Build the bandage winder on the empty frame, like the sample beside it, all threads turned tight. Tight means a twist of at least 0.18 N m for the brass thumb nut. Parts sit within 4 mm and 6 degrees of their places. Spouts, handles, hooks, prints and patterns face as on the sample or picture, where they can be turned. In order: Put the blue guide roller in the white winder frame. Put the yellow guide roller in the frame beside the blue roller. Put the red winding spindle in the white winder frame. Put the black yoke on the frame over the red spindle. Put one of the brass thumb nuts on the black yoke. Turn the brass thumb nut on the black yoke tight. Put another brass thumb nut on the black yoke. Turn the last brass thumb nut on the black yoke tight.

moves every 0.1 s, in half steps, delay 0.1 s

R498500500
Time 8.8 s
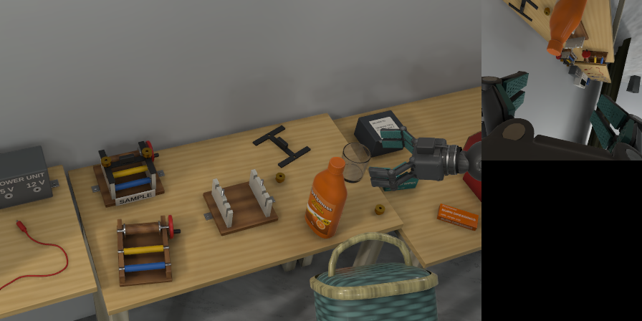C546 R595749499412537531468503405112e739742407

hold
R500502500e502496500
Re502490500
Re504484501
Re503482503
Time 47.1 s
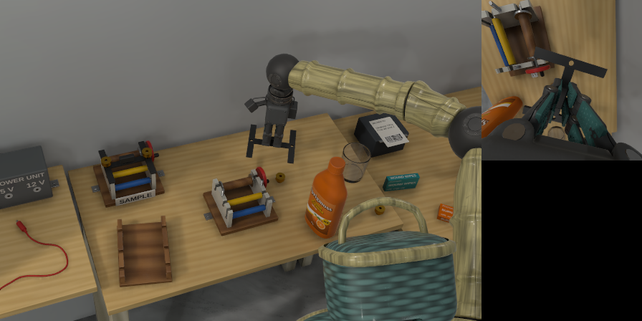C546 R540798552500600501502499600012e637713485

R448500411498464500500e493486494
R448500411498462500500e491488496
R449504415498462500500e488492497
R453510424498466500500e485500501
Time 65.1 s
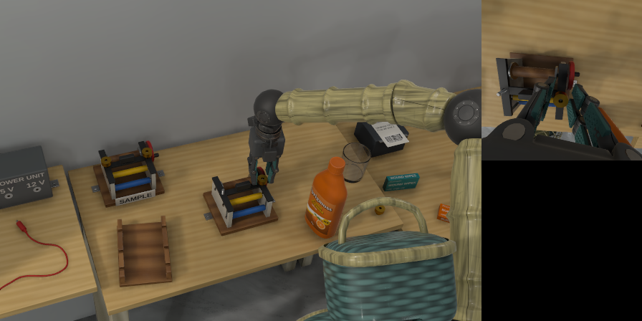C546 R537808534501600499598500519031e627695476

R502488500
R502466502
R519458518500502500515
R545470547500504500500
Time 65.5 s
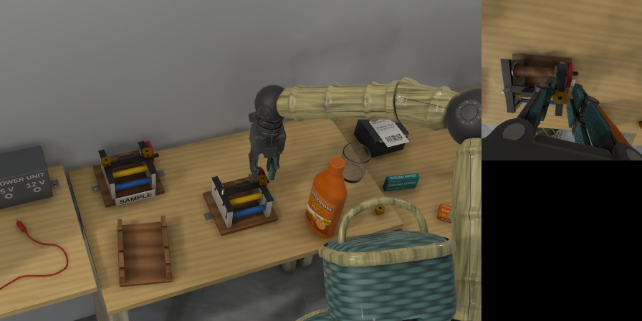C546 R539802536501600500598500518032e629693474

R567482570500504502500e541518509
R573490577500504500500e545526512
R578492574500504500500
R582492567500504500500
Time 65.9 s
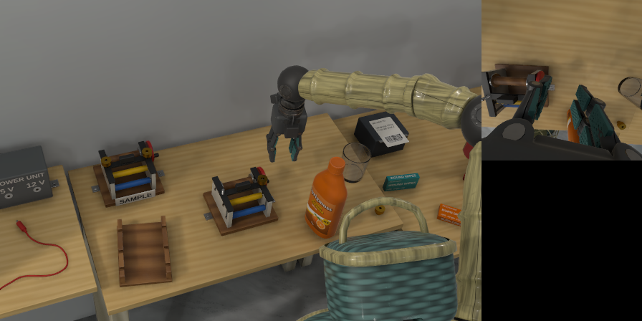C546 R554799552500600499599500515046e638698476

R590492558500504500500
R597494544500504498500e554512497
R602496528502506498500e566506490
R606498513e572498481
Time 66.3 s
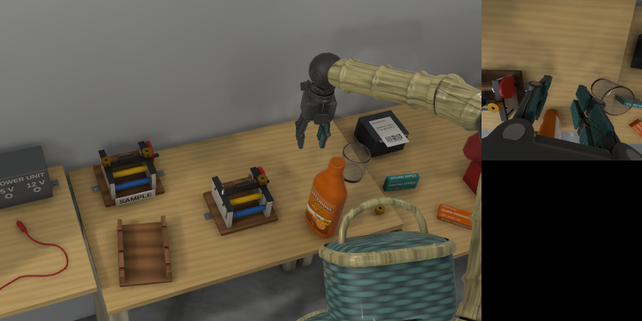C546 R575798562500600499599500511046e650700476

R606500494500504500500e575492473
R603502477500504500500e577488466
R597504460500506498500e579482458
R586508441500506498500e578480451
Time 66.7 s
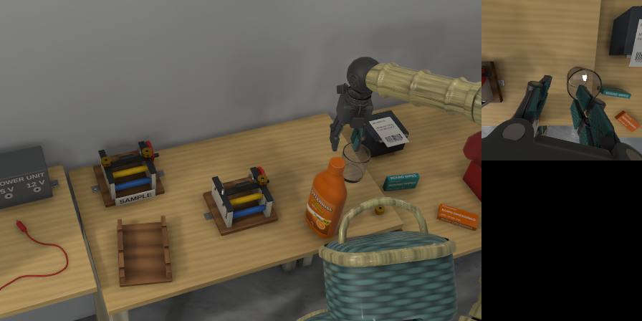C546 R598798558500600500600500508046e667698468

R575510426500504500500e575476447
R563512416498504500500e570476443
R556518410498504500500e565480445
R552528411498504500500e561486448
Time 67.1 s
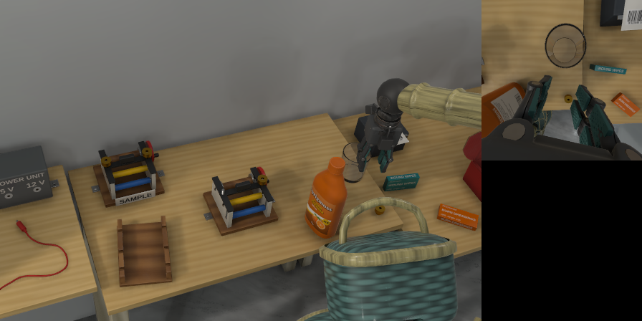C546 R613802540500600500600500505046e683693456

R543546425498506500500e547498463
R530570445e527512488
R517578469498504498500e510520508
R506564489
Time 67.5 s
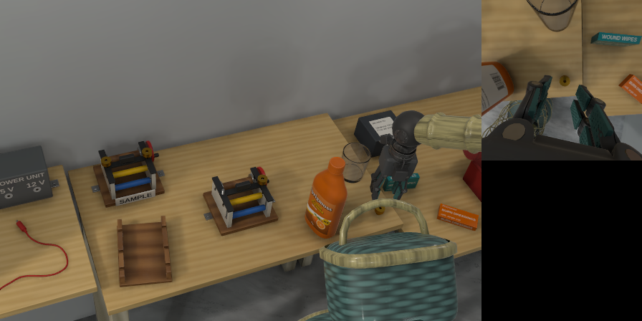C546 R621815527500600500600500501046e690694452

R500542498500502500500
R498516500
hold
hold
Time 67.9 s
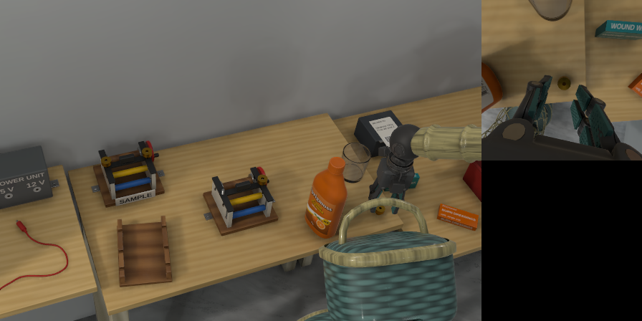C546 R621821527500600500600500500046e690696454

hold
hold
hold
R498498500
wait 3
R502516500500498500500
R502532500
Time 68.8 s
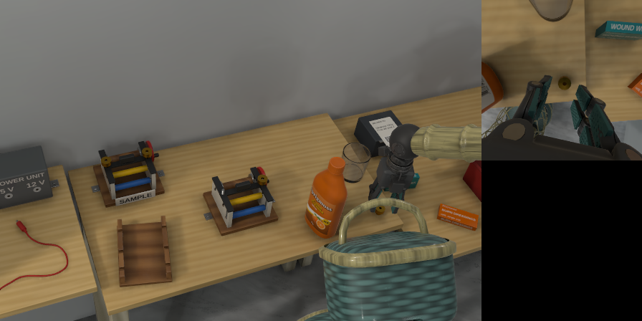C546 R621821527500600500600500501046e689697454

R502536500500498498500
R502530500e497514514
R500518498
hold
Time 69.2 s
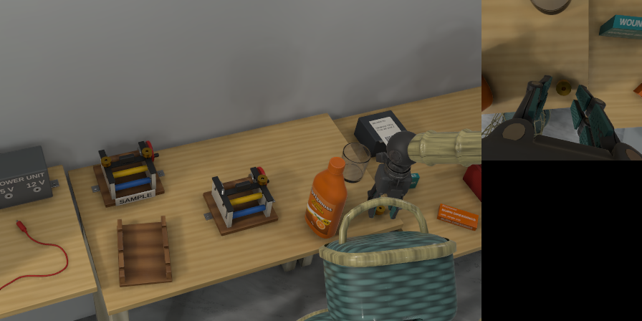C546 R621828527501600500600499502046e689699457

hold
R498498500500500500474
hold
hold
